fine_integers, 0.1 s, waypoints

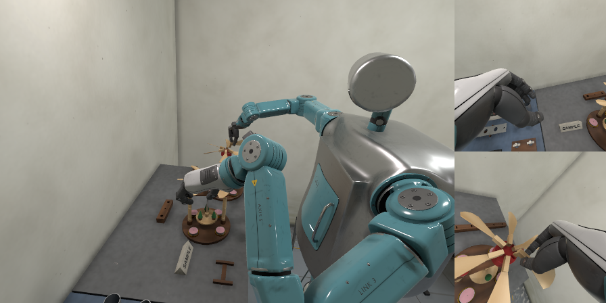R 407 -521 290, 0 0 -100, 54 -84 0, 0, tips 15 36 124, 16 56 126, 7 45 63. L 460 131 428, 11 -46 -88, -97 -24 0, 31, tips 15 -23 125, 22 -69 125, 4 -70 125. Base. Camera 380 593 784, 4 -90 -44, -99 -8 7
40713,-52145,28967,-30146,-8839,8,0,1502,3594,12412,1600,5594,12562,669,4469,6276,46012,13104,42757,21988,-17147,5468,3142,1505,-2318,12459,2151,-6946,12501,428,-6975,12516,0,0,0

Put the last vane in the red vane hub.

40608,-52277,28497,-30522,-7455,21,32,1601,4574,12064,1808,4609,12168,666,4473,6269,45996,13064,42782,22024,-17175,5537,3265,1523,-2262,12460,2152,-6997,12501,430,-6979,12512,18,-22,0
